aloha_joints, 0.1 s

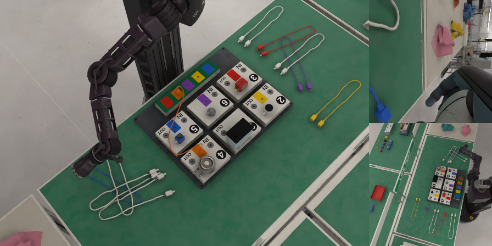R joints -53 50 51 70 14 -77 42, -42 -714 85, -69 3 -72, -4 -100 0, 13, tips 13 21 104, 13 57 105, 5 37 62, -9 34 55, -18 33 50. Torso joints 736. Base. Camera 614 -943 1486, -24 37 -90, 89 46 -5
[-0.929, 0.869, 0.896, 1.223, 0.250, -1.348, 0.741, 0.16, 0.013, 0.021, 0.104, 0.013, 0.057, 0.105, 0.005, 0.037, 0.062, -0.009, 0.034, 0.055, -0.018, 0.033, 0.050, 0.736, 0.000, 0.000, 0.000]

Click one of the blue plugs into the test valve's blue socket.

[-0.822, 0.866, 0.773, 1.082, 0.201, -1.268, 0.780, 0.17, 0.013, 0.022, 0.104, 0.013, 0.058, 0.105, 0.005, 0.037, 0.062, -0.009, 0.034, 0.055, -0.018, 0.033, 0.050, 0.736, 0.000, 0.000, 0.000]
